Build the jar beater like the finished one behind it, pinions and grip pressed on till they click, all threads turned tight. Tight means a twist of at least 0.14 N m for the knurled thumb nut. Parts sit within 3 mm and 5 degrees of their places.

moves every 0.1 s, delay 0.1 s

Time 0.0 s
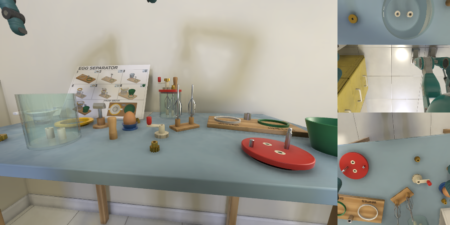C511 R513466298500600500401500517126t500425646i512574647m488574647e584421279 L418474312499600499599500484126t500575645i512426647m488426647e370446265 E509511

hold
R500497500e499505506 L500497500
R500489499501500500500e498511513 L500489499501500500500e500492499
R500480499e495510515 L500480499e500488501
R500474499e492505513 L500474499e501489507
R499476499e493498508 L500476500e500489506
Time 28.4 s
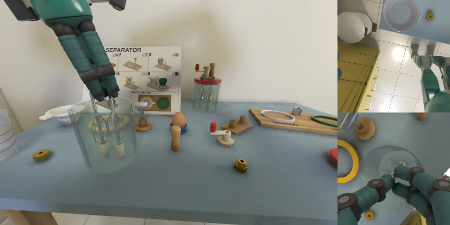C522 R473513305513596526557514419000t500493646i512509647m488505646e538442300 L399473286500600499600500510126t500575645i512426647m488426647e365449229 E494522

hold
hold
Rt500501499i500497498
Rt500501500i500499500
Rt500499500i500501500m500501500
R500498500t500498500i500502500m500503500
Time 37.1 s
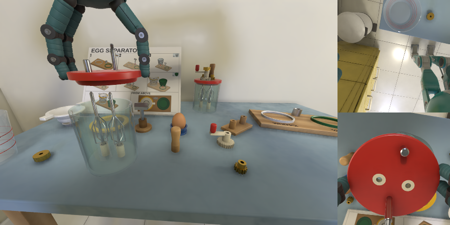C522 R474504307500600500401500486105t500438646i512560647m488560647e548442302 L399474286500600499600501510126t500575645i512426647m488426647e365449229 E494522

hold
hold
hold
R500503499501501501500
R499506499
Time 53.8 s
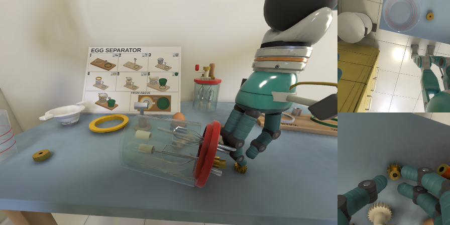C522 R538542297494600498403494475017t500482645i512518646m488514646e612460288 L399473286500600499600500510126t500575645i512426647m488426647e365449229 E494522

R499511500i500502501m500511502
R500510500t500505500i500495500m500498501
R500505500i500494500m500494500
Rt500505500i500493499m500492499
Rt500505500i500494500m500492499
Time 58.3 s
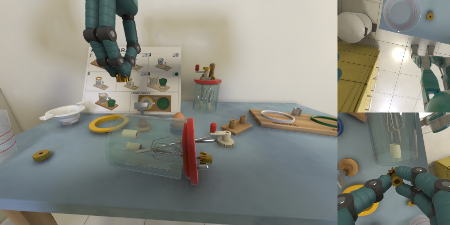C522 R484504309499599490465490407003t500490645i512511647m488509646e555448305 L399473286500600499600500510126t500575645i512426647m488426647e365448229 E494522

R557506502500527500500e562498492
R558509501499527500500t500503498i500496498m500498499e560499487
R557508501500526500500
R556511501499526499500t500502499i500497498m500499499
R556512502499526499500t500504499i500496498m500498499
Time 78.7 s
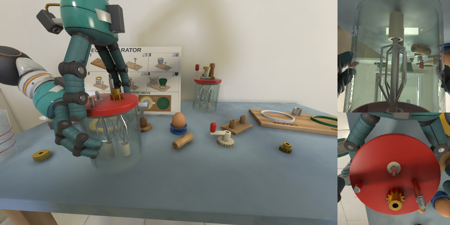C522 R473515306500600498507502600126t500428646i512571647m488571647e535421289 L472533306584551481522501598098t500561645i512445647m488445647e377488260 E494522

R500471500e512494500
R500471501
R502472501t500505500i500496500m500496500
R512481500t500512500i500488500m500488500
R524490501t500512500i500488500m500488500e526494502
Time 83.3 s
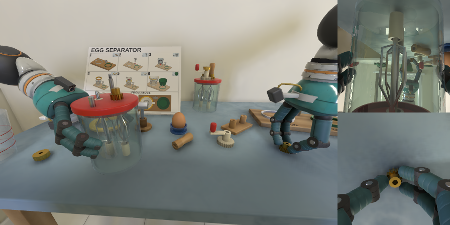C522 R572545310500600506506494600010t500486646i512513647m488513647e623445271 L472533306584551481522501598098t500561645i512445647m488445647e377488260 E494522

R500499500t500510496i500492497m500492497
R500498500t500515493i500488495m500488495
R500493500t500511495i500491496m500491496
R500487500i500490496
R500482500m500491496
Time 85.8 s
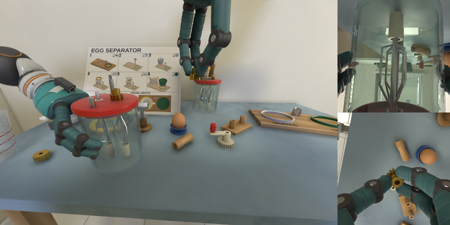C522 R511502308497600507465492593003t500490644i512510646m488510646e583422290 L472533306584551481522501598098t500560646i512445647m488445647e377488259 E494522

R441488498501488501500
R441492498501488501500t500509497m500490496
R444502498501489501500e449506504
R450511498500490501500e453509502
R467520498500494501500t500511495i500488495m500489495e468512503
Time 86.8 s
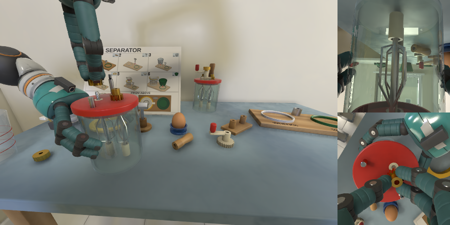C522 R470505306493600507441490580003t500490645i512510646m488510646e545428296 L471533306584551481522501598098t500560646i512445647m488445647e377488259 E494522

R500500500t500506497i500493497
Rm500494497
hold
R499503500502500499500t500507497m500493497
R498505500503500499500t500508497i500492496
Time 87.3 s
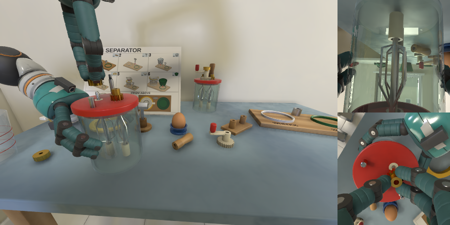C522 R470505306493599508441489580003t500489645i512510646m488509646e545428296 L472533306584551481522501598098t500560646i512445647m488445647e377488259 E494522

R498506500502500499500
R500506500
R500507500
R500506500
hold
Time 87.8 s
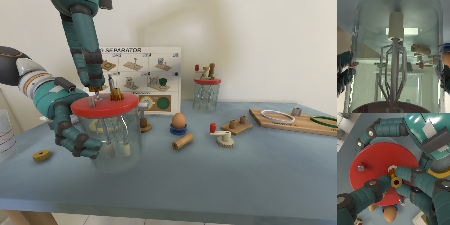C522 R469508306495599511441488580003t500489645i512510646m488509646e543428296 L472533306584551481522501598098t500560646i512445647m488445647e377488259 E494522

hold
R500500500
hold
R500501500m500492497
R500505500t500509496i500491496
R500510500i500490496
R500512500
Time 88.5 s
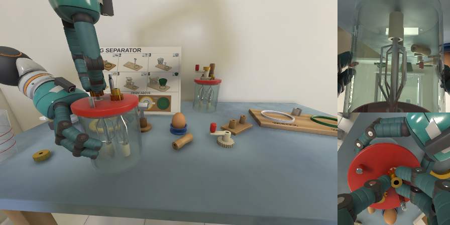C522 R469511306495599511441488580003t500490645i512510646m488509646e543429296 L471533306584551481522501598098t500560646i512445647m488445647e377488259 E494522

R500511501
R501514500t500510496i500489495m500490496
R501517500t500512495i500487494m500488494
R501516500t500517492i500486494m500486494
R501516500t500519491i500484493m500484493
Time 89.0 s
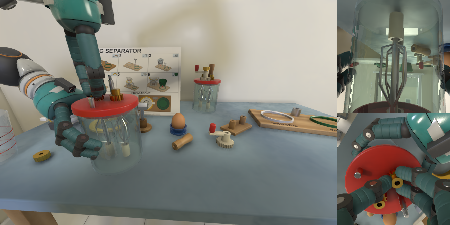C522 R469513307494599512441486580002t500491643i512510646m488510646e542431297 L471534306584552481522501598098t500561646i512445647m488445647e377488260 E494522

Rt500520489i500482492m500482492
Ri500481492
R501515500
R501508500
R501501500e498499499
R500497501e498495497
R500494500e500496498
R500494500t500515493i500485493m500486493
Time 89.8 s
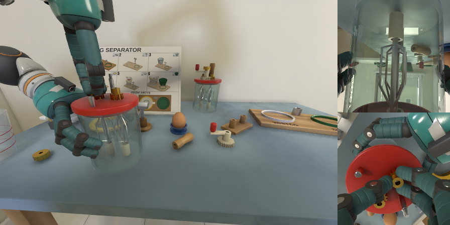C522 R469512306494599511441488580002t500492643i512511646m488510646e543429296 L472533306584551481522501598098t500560646i512445647m488445647e377488260 E494522

Rt500513494i500487494m500488494
Rm500488495
Rt500512495i500488495m500489495
Rt500511495i500489496m500490496
R500503500i500490496m500491496
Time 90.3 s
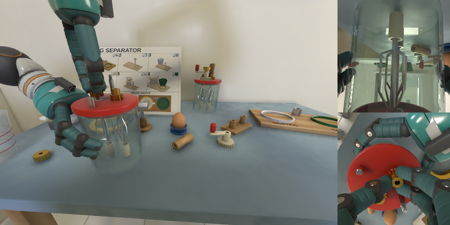C522 R469511306495599511441488580002t500491644i512511646m488510646e543429296 L472533306584551481522501598098t500560646i512445647m488445647e377488259 E494522

R500506500t500508497i500493497m500493497
Rt500503499i500497499m500498499
Rt500499500i500501500m500501500
Rt500498500i500502500m500502500
Rt500497500i500503500m500503500
Rt500496500i500504500m500504500
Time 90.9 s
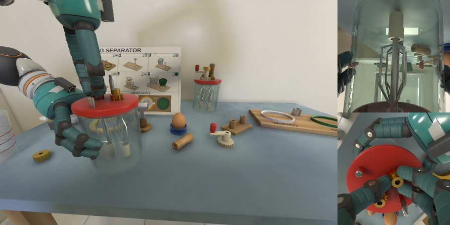C522 R469512306495599511441488580006t500489644i512512647m488512647e542430296 L471533306584551481522501598098t500560646i512445647m488445647e377488259 E494522

Rt500492501i500507500m500507500
Ri500505500m500505500
hold
R500499500
R500490500
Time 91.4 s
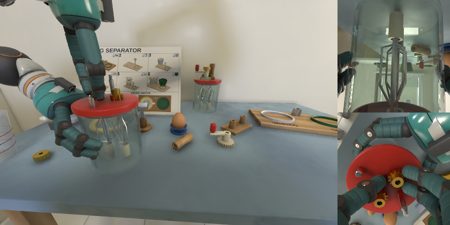C522 R469512306495599511441488580020t500481645i512519647m488518647e542430296 L472533306584551481522501598098t500560646i512445647m488445647e377488259 E494522

R500479500t500496500i500504500m500504500
R500473500t500492500i500508500m500508500
R502473501500498500500
R508477503500492500500
R517483505500484500500t500498500e522495501
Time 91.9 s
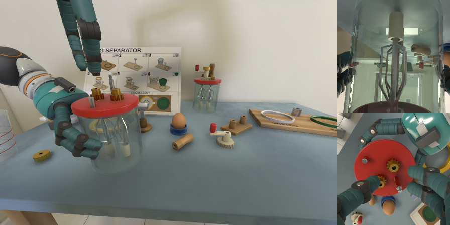C522 R470500307494599511439488578034t500474645i512525647m488525647e545426295 L472533306584551481522501598098t500561646i512445647m488445647e377488259 E494522

R531495507499472499500e536503506
R543507510499461499500e547513510
R549517512499454499500e552522511
R550522513499452499500e550525508
R550526513499452498500e547527505
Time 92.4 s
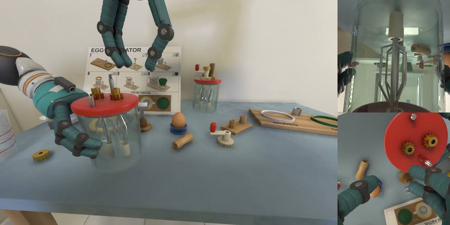C522 R490502311490599505404489525037t500473645i512527647m488526647e566429298 L471533306584551481522501598098t500560646i512445647m488445647e377488260 E494522

R550528512499452498500e543527501
R550530512500452498500e539525498
R549530511500453498500e536522495
R546530511500455498500e531520494
R540528510501460499500
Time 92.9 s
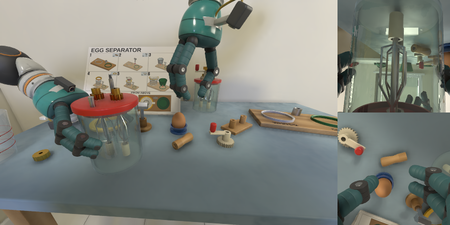C522 R518517317493600496419492441037t500473645i512527647m488526647e589443297 L471533306584551481522501598098t500560646i512445647m488445647e377488259 E494522

R531522507501469499500
R522515505501478499500
R511507503500488499500
R503502501
hold
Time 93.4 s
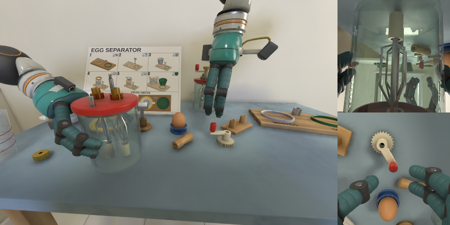C522 R530526320497600494451493413037t500473645i512527647m488526647e599450295 L471533306584551481522501598098t500560646i512445647m488445647e377488260 E494522

hold
R500510500501500500500t500505500i500494500m500495500
R500519500
R500522499i500494500m500495500
R500519500t500501500i500498500m500499500
R500516500t500506499i500495499m500495499e498505502
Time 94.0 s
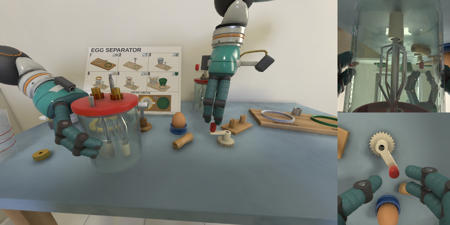C522 R530532319497600495451494413027t500477645i512521647m488522647e598453296 L472533306584551481522501598098t500560646i512445647m488445647e377488260 E494522

R500512500t500504500i500494500m500495500
R500506501t500504500
Rt500503500i500495500m500496500
R500500500t500504501i500495500m500495500
Ri500495500m500495500
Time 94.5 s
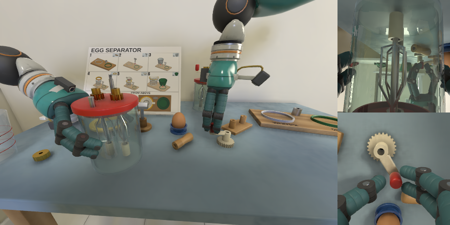C522 R530538319497600495451494413016t500482645i512515647m488516647e598455296 L472533306584551481522501598098t500560646i512445647m488445647e377488260 E494522

Rt500504500i500496500m500495500
Rt500502499i500498499m500499499
R500499500t500507497i500495498m500496498
R500496500t500511495i500492496m500493497
R500490500t500506498i500495498m500496499
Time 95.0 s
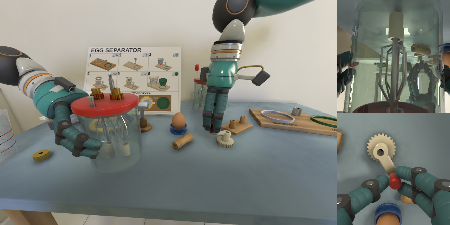C522 R530537319497600495451494413007t500487645i512510646m488511646e598455296 L472533306584551481522501598098t500560646i512445647m488445647e377488260 E494522

R500484500t500506498i500493498m500496499
R500480500t500507497i500493497m500495498
R500480500t500509497i500492497m500494498
R500488501
R500496500
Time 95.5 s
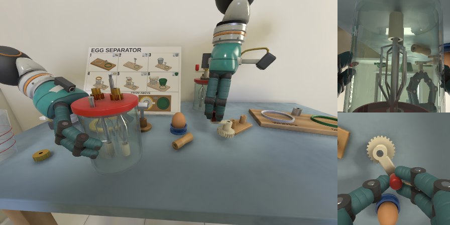C522 R530529319497600495451494413004t500488645i512509646m488509645e599452295 L471533306584551481522501598098t500560646i512445647m488445647e377488260 E494522

hold
hold
R490490500500502500500
R479479500500503499500e483488506
R466471499500505499500e470484510
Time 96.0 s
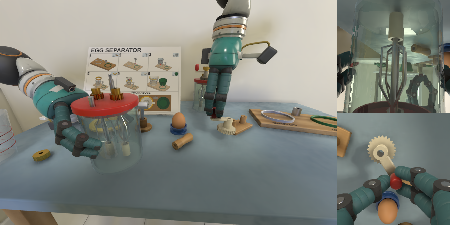C522 R529526319497600495450494413004t500489645i512509646m488510646e598451295 L471533306584551481522501598098t500560646i512445647m488445647e377488260 E494522

R456468498499507499500e464484511
R451466497499507499500e456484511
R449467497500508499500e453482508
R449468497500508499500
R449469498499508499500
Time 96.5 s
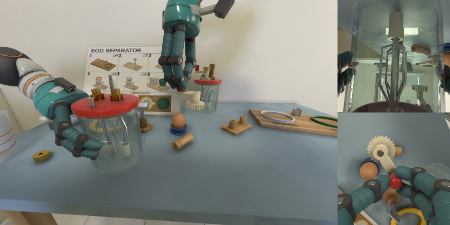C522 R505509318498600495440495420004t500489645i512509646m488510646e577442301 L472534306584551481522501598098t500560646i512445647m488445647e377488259 E494522

R447470498499508499500
R447471498499508499500e444486495
R448474497500508499500
R451479497500507499500
R463489499500506500500
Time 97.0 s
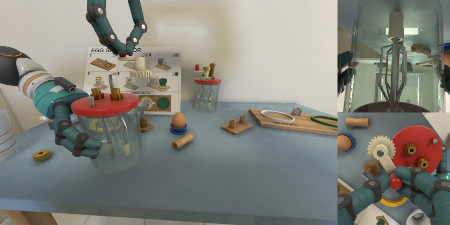C522 R477493317500600493428495430004t500489645i512509646m488509646e548435300 L472533306584551481522501598098t500560646i512445647m488445647e377488260 E494522

R475498500500504500500
R488502500500502500500
R496501500
hold
hold
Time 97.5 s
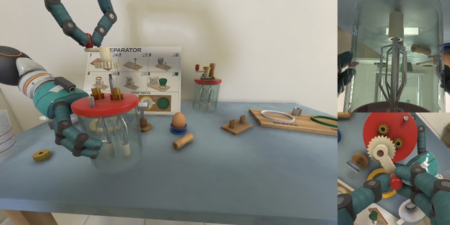C522 R465490317500600493424495435004t500489645i512509646m488509646e535436297 L472533306584551481522501598098t500560646i512445647m488445647e377488260 E494522

hold
hold
R501504500
R502508500
R502509501
R501509501
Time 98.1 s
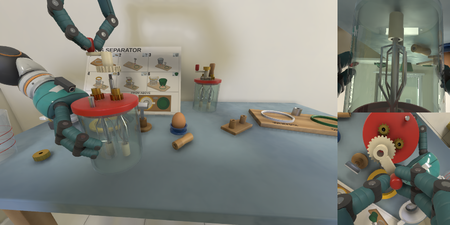C522 R466493317500600493424495435004t500489645i512509646m488509646e536437298 L472533306584551481522501598098t500560646i512445647m488445647e377488260 E494522

R500511500
R500515500m500493497e499504502
R500518500e500505502
R500518500e500507503
R500516500
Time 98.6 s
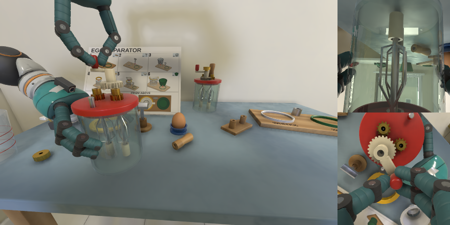C522 R466500317500600493424495435004t500489645i512509646m488509645e537439299 L472533306584551481522501598098t500560646i512445647m488445647e377488259 E494522

R500512500
R500506500
hold
Rt500509496i500491497m500492497 Lt500463499i500526499m500527499
Rt500507496i500493497m500493497
L500504499t500472501i500519500m500520500
Rt500507497m500494497 Lt500491501i500507500m500507500
R500500500t500505498i500495498m500496498 Lt500501500i500499500m500499500
Rt500502500i500499500m500499500 Lt500502500i500498500m500498500
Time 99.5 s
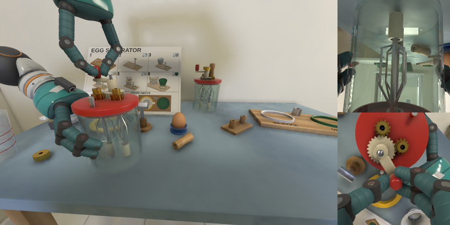C522 R466504317500600493424495435004t500488644i512509646m488509645e537442300 L472533306584551481522501598099t500561645i512444647m488444646e377488260 E494522

Rt500499500i500501500m500501500 Lt500503500i500497500m500497500
Rt500498500i500502500m500502500 Lt500503500i500496500m500496500
Rt500497500i500503500m500503500 Lt500510499i500489500m500489500
Rt500496500i500504500m500504500 Lt500510500i500487500m500486500
Rt500495500i500508500m500507501 Lt500507500i500490500
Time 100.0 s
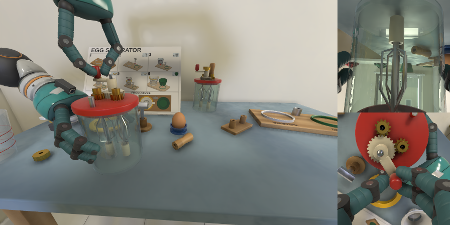C522 R466504317500600493424495435008t500486645i512511646m488511645e537442300 L472534305583552481522501598113t500568645i512438647m488438647e377488259 E494522

Lt500502501
R500498500i500504500
R500489500
R500478500t500495500i500505500m500505500 Lt500499500
R501474500499502499500t500487500i500513500m500514500
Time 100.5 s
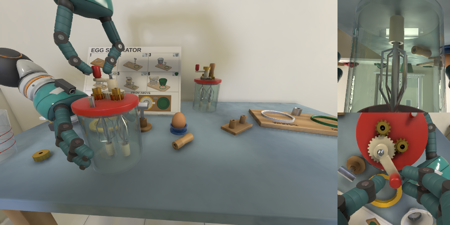C522 R466502317500600493424495435020t500481645i512518646m488518646e537441299 L472534305583552481522501598126t500575646i512428647m488427646e377488259 E494522

R503475500497506497500t500479500i500521500m500521500 L498499500
R510481499490518493500t500475500i500525500m500526500e490493495 L488492503
R517488499483531489500t500473500i500527500m500527500 L477484505
R521495499478538488500t500473500i500528500m500528500 L469478507
R524502499475540490500t500476501i500527500m500527500 L466476508
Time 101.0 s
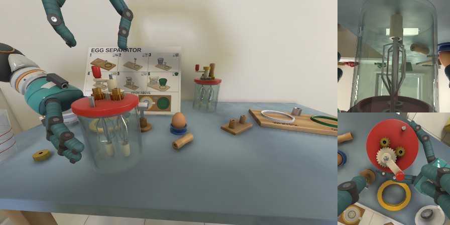C522 R470490316505597478409496458076t500453646i512546647m488546647e534437297 L467531307583552481522501598126t500574645i512428647m488427646e376486258 E494522

R526505499473540494500e530520515 L467476508
R527507498473540498500t500490499e548520517 L471480506500500501500t500496500i500504500m500505500
R528510498473541502500t500496499e568528517 L478487503501501507500t500488500i500512500m500513500
R528512497473541506500e583545512 L483495499503503516500t500488500i500512500m500512500
R528514496474541511500e593557501 L481506495506504529500t500491500i500511500m500511500
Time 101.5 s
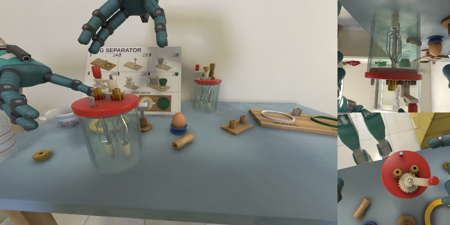C522 R483493314478575437406501534126t500427646i512573647m488573647e555449305 L450519310581555481522501598118t500568646i512433647m488433647e372478254 E494522

R528514496477541515500 L475515493509505540500t500494500i500511500m500512500
R529519494479541518500 L472523491510506545500t500495500i500511500m500512500
R527521493482539520500 L473524492511506544500t500494500i500511500m500512500
R522523495487533518500e564533457 L479519495509504533500t500493500i500511500m500512500
R516522496492526515500 L487512498506503521500t500492500i500512500m500512500
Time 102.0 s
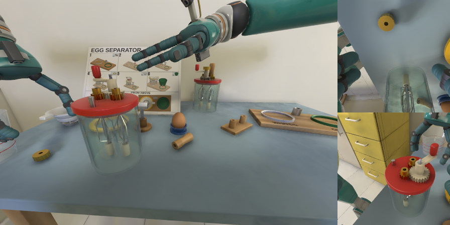C522 R497501311417533454454507588126t500426645i512573647m488573647e604475293 L435529306524596489530503595087t500556646i512451647m488452647e373465256 E494522

R512521496494522514500 L490510498504502515500t500492500i500512500m500512500
R511524497496518511500e523542465 L494508498503501510500t500491500i500505500m500505500
R509526498498513508500e513542470 Lt500491500i500505500m500504500
R505520498499507505500e505530481 Lt500491500i500504500
R501510499499503502500 Li500501500m500501500
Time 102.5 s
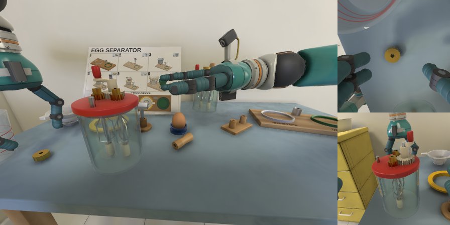C522 R503513310401509488489509599126t500426645i512573647m488573647e620494274 L430534306499600497532503595062t500544646i512464647m488465647e375465259 E494522

Lt500497499i500504499m500505499
Lt500496500i500501500m500501500
Lt500496500i500503500m500502500
R494502499 L500506499t500496500i500504500m500504500
R484505498e489513505 L501514497t500495500i500505500m500505500
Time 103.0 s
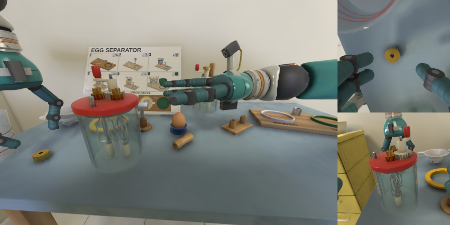C522 R504515310401507491491510599126t500426645i512573647m488573647e621498272 L430534306499600497532503595051t500536646i512467647m488468646e375465259 E494522

R475507497500499500500e484521506 L501520497t500495500i500505500m500505500
R472508496e480523507 L501520498t500495500i500505500m500504500
R473506496e481520506 L500514499t500497500i500501500m500501500
R477504497e483516505 L500506500t500494498i500504499m500504499
R479503498e484514505 Lt500499500i500501500m500500501
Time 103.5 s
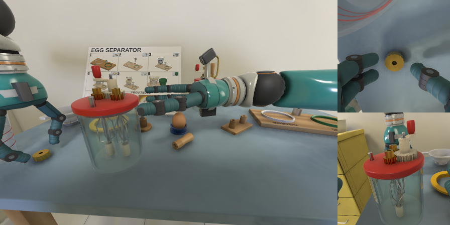C522 R491519308401507490490510599126t500426645i512573647m488573647e612507275 L430542305499600497532504595038t500529646i512474647m488474646e375469260 E494522

R480502497e485510506 Lt500495499i500504499m500504499
R480501498 Lt500500501i500500501m500500501
R481501498
R482502497 Lm500499500
R484501498t500501500 Li500499500
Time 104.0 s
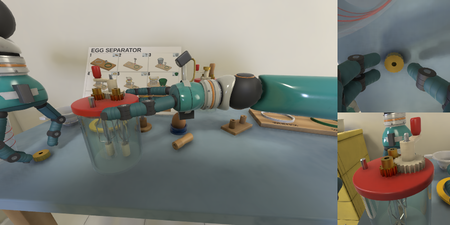C522 R480520307401507490490510599126t500426645i512573647m488573647e604512279 L430543305499600497532503595033t500526645i512476647m488475647e375469260 E494522

R488501499t500510500i500491500m500491500
Rt500512500i500489500m500488500
Rt500511500i500490500m500489500
Rt500506500i500490499m500490499
Rt500494500i500502499m500490499
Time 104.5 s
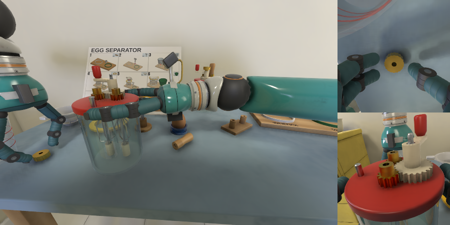C522 R475520307401507490490510599108t500437645i512563647m488561647e601513281 L430543305499600497532504595034t500526646i512475647m488475646e375469260 E494522

Rt500499501i500498500m500500501
Rt500508503i500495502m500499502
Rt500515503i500489502m500492502
Rm500490501
Rt500513501i500486502m500487501
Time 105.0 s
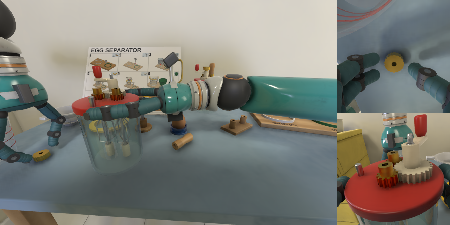C522 R475520307401507490491510599106t500437647i512561647m488559648e601513281 L430543305499600497532504595034t500526646i512475647m488475646e375469260 E494522

Rt500514501
Ri500487501
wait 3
L500504500
L500508500
L501510500
L500508501t500495500i500505500m500504501
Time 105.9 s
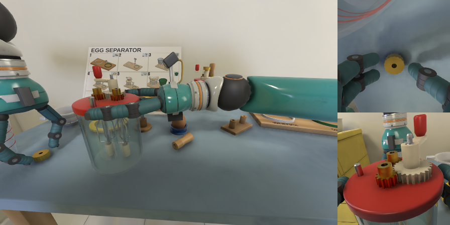C522 R475520307401507490491510599105t500437646i512560647m488558647e601513281 L430544305499600497532504595034t500526646i512475647m488475646e375470260 E494522

L500505500t500488500i500512500m500511501e501499501
Lt500496500i500502500m500502500
L500501499t500494498i500505498m500504498
Lt500490496i500508497m500508497
Lt500485495i500512497m500512497
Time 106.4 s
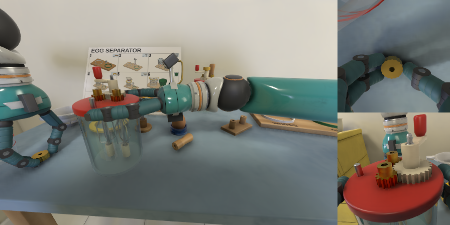C522 R475521307401507490491510599105t500437646i512560647m488558647e601513281 L430547305499600497532503595021t500519645i512481646m488481646e376470260 E494522

hold
Li500510497m500508498
Lm500508497
L500499500
L500496500
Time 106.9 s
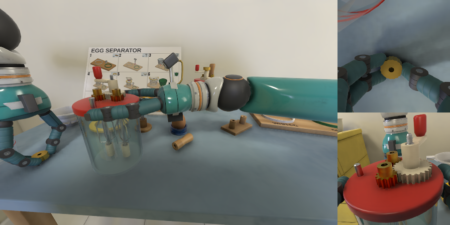C522 R475521307401507490491510599105t500437646i512560647m488558647e601513281 L430547305499600497532504595015t500516645i512483646m488484646e376470260 E494522

L500490500
L500484501
L500480501
L500480500
L500487500
